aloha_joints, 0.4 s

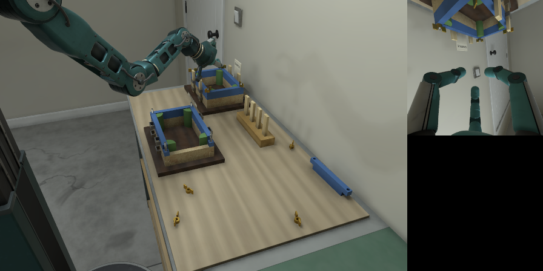R joints -39 35 73 -24 -62 -45, 619 435 287, 56 75 -35, -52 65 56, 43, tips 0 -30 153, 26 15 152, -26 15 153. Torso joints 836. Base. Camera 202 -697 709, 26 79 -56, 95 -32 -2
[-0.688, 0.607, 1.275, -0.420, -1.090, -0.785, 0.29, 0.000, -0.030, 0.153, 0.026, 0.015, 0.152, -0.026, 0.015, 0.153, 0.836, 0.000, 0.000, 0.000]

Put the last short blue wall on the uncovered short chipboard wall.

[-0.598, 0.658, 1.218, -0.356, -1.046, -0.402, 0.29, 0.000, -0.030, 0.153, 0.026, 0.014, 0.152, -0.026, 0.015, 0.152, 0.836, 0.000, 0.000, 0.000]
